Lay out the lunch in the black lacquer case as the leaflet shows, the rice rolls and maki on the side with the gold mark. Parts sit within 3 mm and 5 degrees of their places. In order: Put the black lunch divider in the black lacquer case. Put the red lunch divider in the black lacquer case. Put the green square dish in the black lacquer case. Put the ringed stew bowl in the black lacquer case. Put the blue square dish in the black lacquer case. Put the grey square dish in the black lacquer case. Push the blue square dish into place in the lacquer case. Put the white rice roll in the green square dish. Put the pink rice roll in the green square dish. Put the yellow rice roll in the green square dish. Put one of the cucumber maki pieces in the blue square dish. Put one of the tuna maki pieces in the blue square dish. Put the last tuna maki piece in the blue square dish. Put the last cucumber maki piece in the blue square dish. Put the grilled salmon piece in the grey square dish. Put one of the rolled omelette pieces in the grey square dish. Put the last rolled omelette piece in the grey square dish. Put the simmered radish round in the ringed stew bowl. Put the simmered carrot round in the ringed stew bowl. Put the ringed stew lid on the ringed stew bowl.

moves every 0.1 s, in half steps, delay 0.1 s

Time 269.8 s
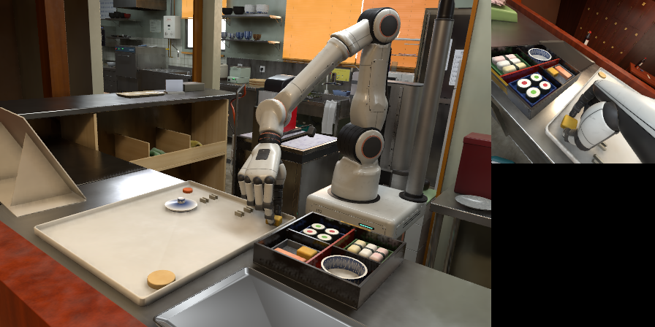C516 R521613507516599493459500409014t521541677i523591678m508562604r486557592l470556583e596486571

Rt500505499m500500495r500500496l500501496
Ri499495499m501500496r500500496l500501497
Rm501500496r500501496l500501497
R501494502m500501496l500500497
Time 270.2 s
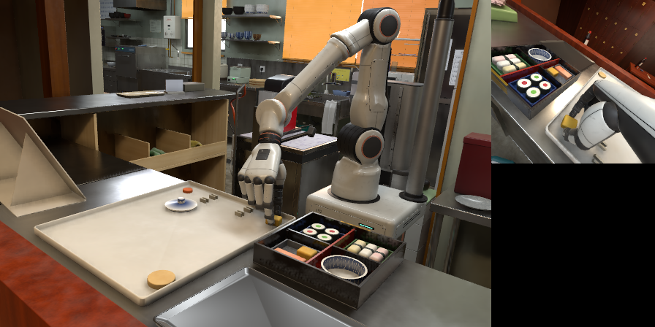C516 R521613507516599493459500409013t521542677i522591678m509562598r486557587l470557578e596486571

R501476502m500501497r499502498
R501456494500502500500
R504446469503506498500
R509448443507510496500
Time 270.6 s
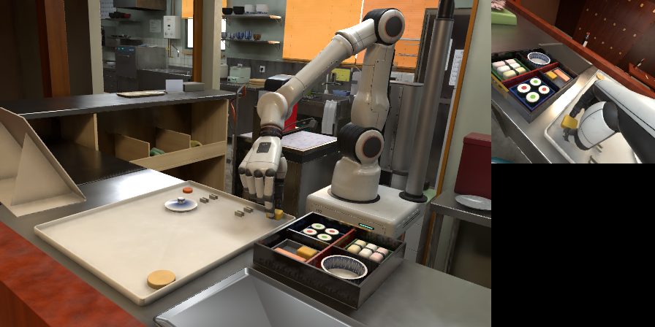C516 R522607506516599493457500410014t521542677i522591678m509563594r486559584l469557576e600486573

R511462420508514495500
R512472407508516495500
R514482402508516495500
R512490403508518495500
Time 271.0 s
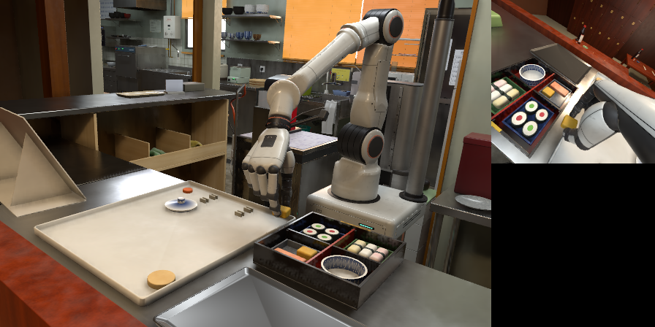C516 R524599488519598498448509415014t521542677i522591678m509563594r486559584l469557576e599486574

R512498410507516496500
R511500420504514495500
R508502438502512496500
R507502458501508497500
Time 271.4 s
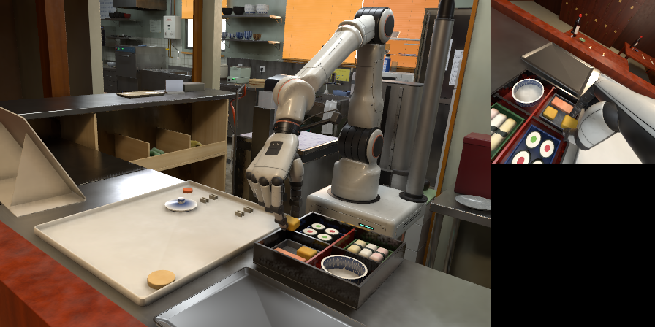C516 R527599469524597502439516422014t521542677i522591678m509563594r486559584l469557576e591486567

R504500481
hold
R499500503
hold
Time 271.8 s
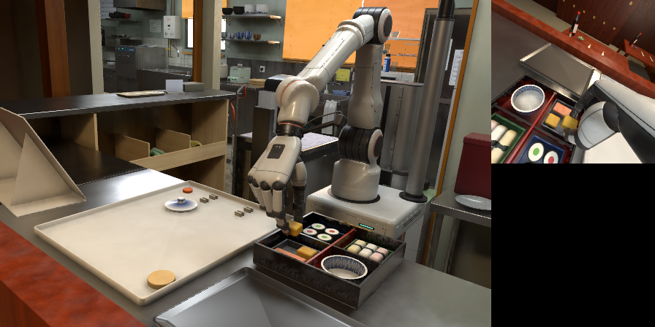C516 R528599465524597501438517423014t521542677i522591678m509563594r486559584l469557576e588486564

hold
hold
R501498502
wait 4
R501514502500498500500
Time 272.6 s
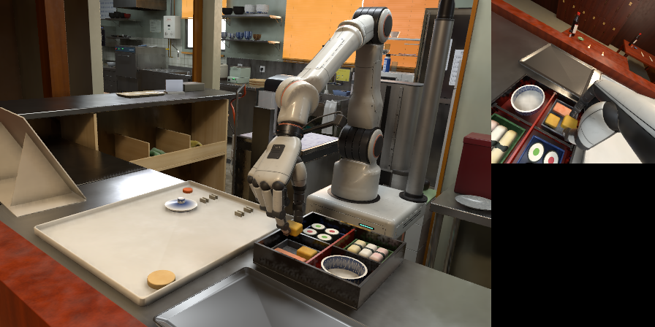C516 R528599465524597501438516423014t521542677i522591678m509563594r486559584l469557576e588486564

R501528502500496500500
R501530502t499505499r500500499
R500522500
R499518503500500500500
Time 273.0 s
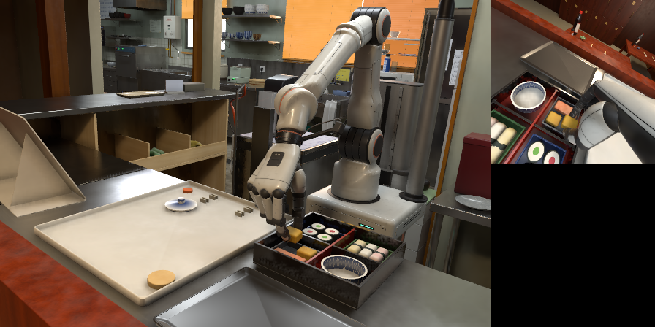C516 R528604465524597502439517422014t520542677i522591678m509563594r486559584l469557576e586487561

R501514502
R501506502
hold
hold
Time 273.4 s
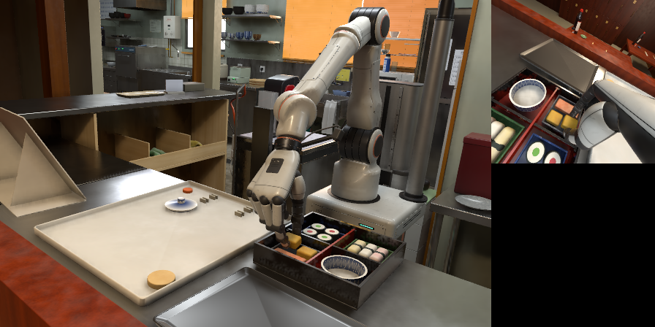C516 R528607465525597502439517422014t520542677i522591678m509563594r486559584l469557576e585487561

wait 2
Rt500503499i500498499
Rt501500500i500499500
Rt500499500i500501500
Rt500498500i500502500
Rt500498500i500502500
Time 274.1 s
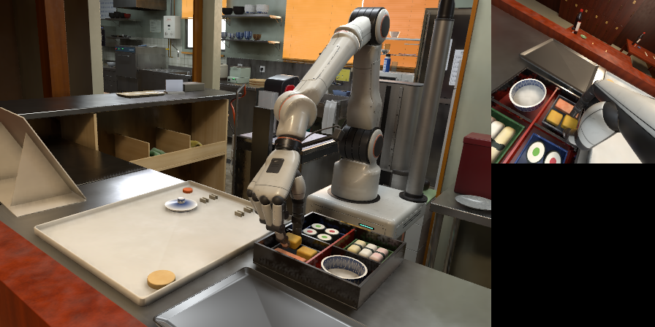C516 R528607465524597502439517422015t520541677i522592678m509563594r486559584l469557576e585487561

Rt500498500i500502500
Rm500500503r500499503l500499502
Rt501499500m500498505r500501504l501498504
Rt501500500m500498506r500500505l501497504
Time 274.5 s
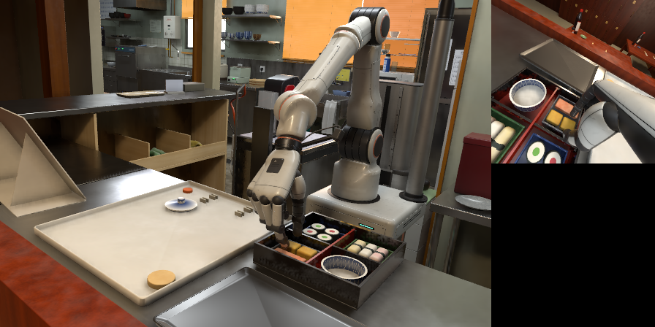C516 R528607465524597502439517422018t520539677i522594678m509563595r486559584l469557576e585487561

Rm500498505r500501504l501498504
Rm500500503r500500503l501500503
Rm500500503r500500503
Rm499501503l500501502
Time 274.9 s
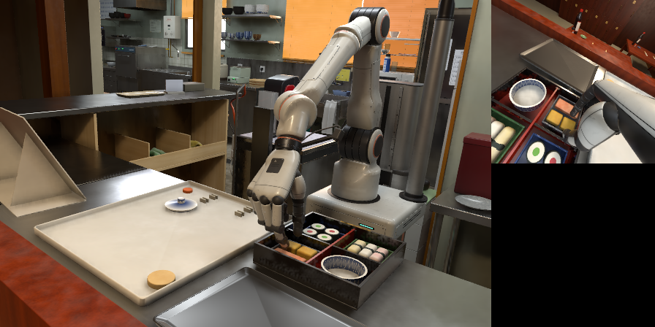C516 R528607465524597502439517422018t521539677i522595678m509560601r486559590l470554582e585487561

R499486503r500499502
R499464503m500501502l500501502
R482452495499500503500t501495500i500504500m500501502r500499501
R456454483500502504500t501489500i500510500r500499501
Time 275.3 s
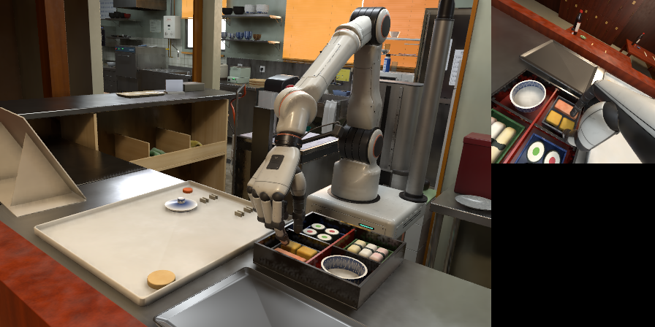C516 R528604465524597502439517422018t521539677i522595678m509561604r486558593l470555584e587486562

R431466470502502506500t500485500i499515500
R414482462501502509500t500488500
R409494460499502510500
R406496460497504511500
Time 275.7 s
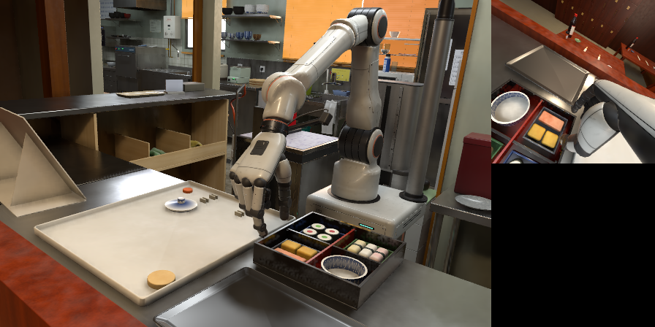C516 R512596457519598502437514423042t521523677i521610678m509562606r486557594l470556585e579489554

R407498462497504511500
R407502462497504511500
R407510462499504513500
R407514462499504513500
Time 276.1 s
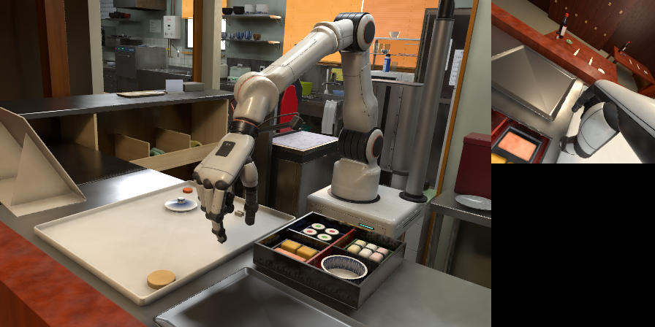C516 R494596449514599501435510425043t521522677i521611678m509562606r486557594l470556585e570492546

R407518462499504513500
R410520462496504512500
R415522463496504512500
R423520468497504511500
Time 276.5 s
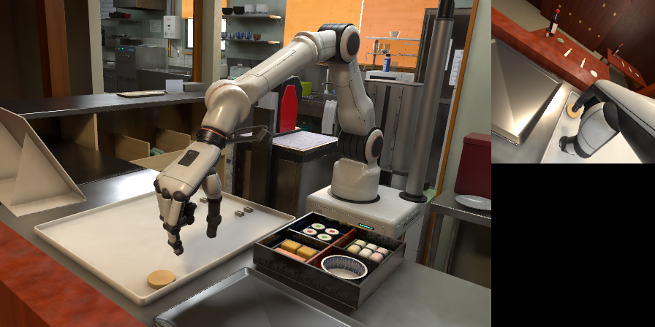C516 R473600441507600501433506426043t521522677i521611678m509562606r486557594l470556585e558501536

R436518474497502511500
R452512480496502509500
R472506489
R491500496
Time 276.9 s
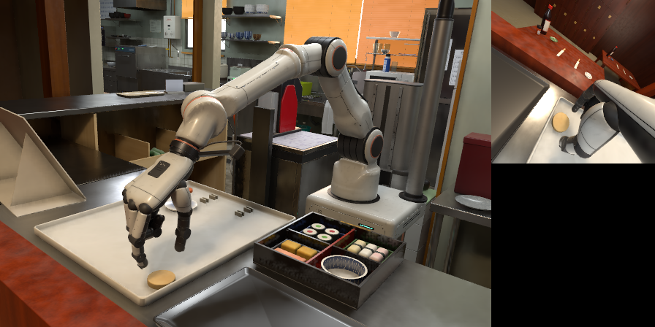C516 R459605434502600501431502427043t521522677i521611678m509562606r486557594l470556585e549510529

R500500500499500503500
hold
hold
hold
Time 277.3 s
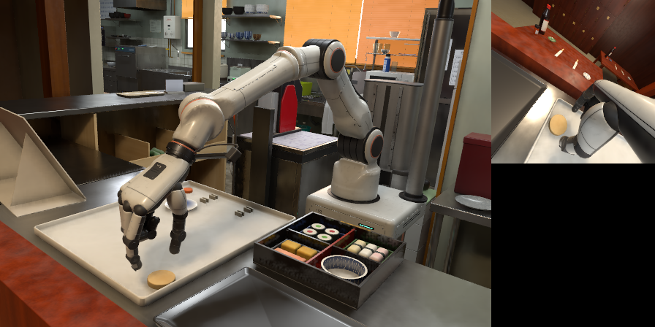C516 R457605434500600500431500428043t521522677i521611678m509562606r486557594l470556585e549510529

hold
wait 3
R507512493
R514526484
R512532485500502500500
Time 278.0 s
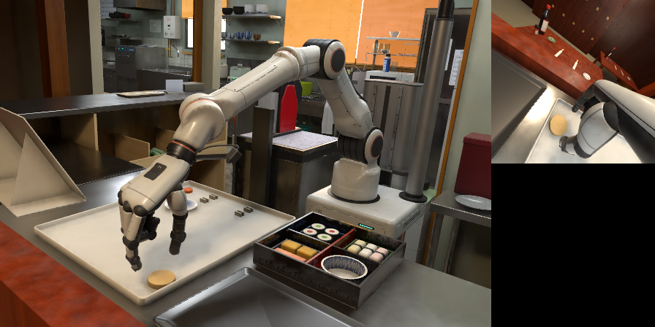C516 R458606433500600500431500428043t521522677i521611678m509562606r486557594l470556585e549511528

R506528494
R503528501
R501526502
R501514502
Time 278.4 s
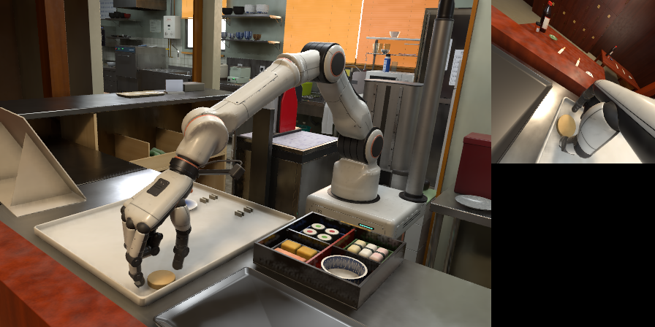C516 R459613431500600500430500428043t521522677i521611678m509562606r486557594l470556585e548513526

hold
hold
Rt500506500i500497500
Rt500511500i500491500
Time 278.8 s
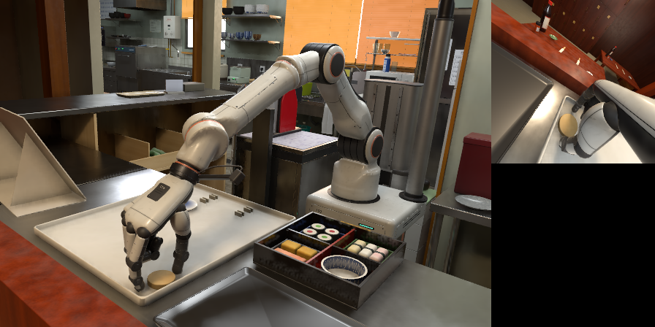C516 R459615430500600500430499428043t521522677i521610678m509562606r486557594l470556585e548513526

Rt500514500i500487500
Rt500505500i500488500
Ri500497499
Rt500504499i501494499m500500498r500500498l500500499
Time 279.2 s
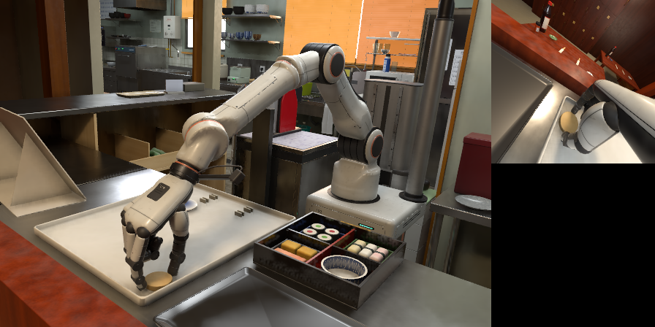C516 R459614430499600499430499428029t521532677i521604679m509562605r486557594l470556585e548513526

Rt501506499i501495499m500499495r500500496l501500496
Rt501507499i501494499r500500496
Ri501493499m500500495r500500496l501501496
Rm500500496r500500496l500501497
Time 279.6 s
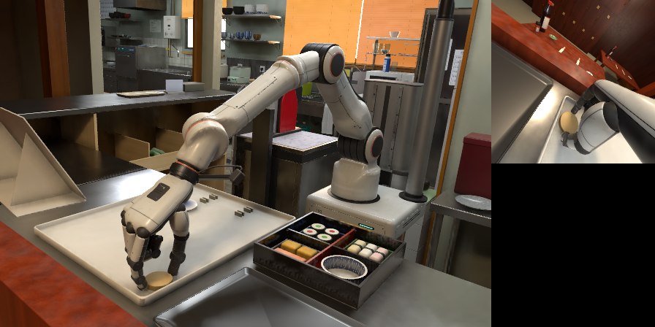C516 R459615430499600499430499428029t521532677i521603678m509561601r486557590l470556581e548513526

Rt500505499m500500496r500501496l500501497
R504498502m500501497l500501497
R504478502m500501497r500502498
R508454502
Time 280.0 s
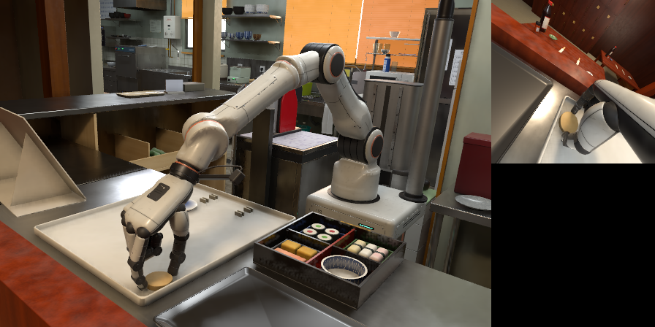C516 R459615430500600500430499428029t521532677i521603678m509561596r486558585l470557577e548513526

R535442504500498500500
R571452507
R594466510501498502500
R602476511
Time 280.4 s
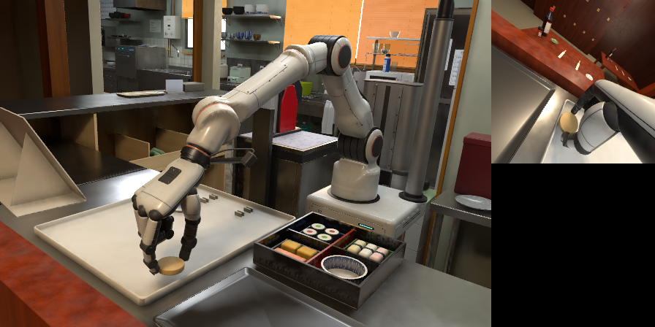C516 R467605431500600499431499428029t521532677i521603678m509562594r486559584l469558576e554506530

R608482510502496499500
R605482509
R608484510
R608488510501498497500
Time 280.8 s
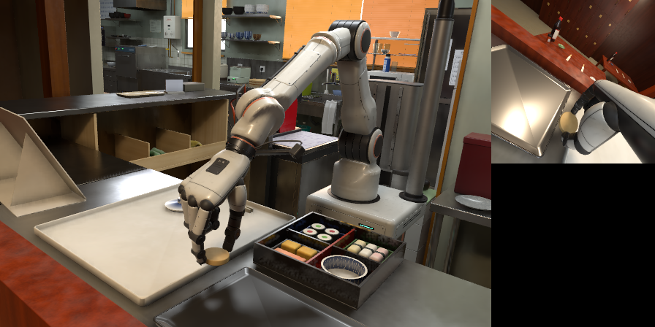C516 R490600433498600499432498426029t521532677i521603678m509562594r486559584l469558576e568496537

R606492511501496497500
R608496510
R608498510502498499500
R609502512502498499500
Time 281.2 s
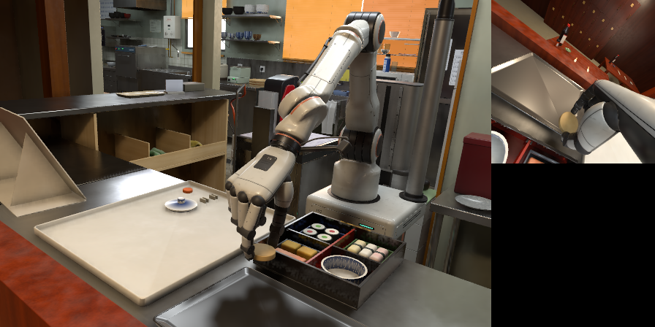C516 R513599435499600499434498425029t521532677i521603678m509562594r486559584l469558576e579491545

R608506510502496496500
R608508510502496496500
R598508509
R588506508502498499500
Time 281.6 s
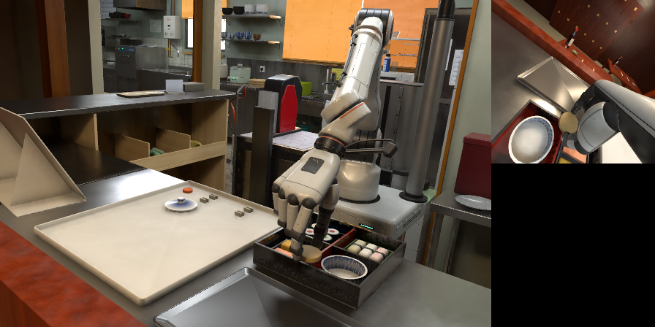C516 R537600437499600499435499424029t521532677i521602678m509562594r486559584l469558576e587488552

R568506507
R546504506501498497500
R522502505
R507500503
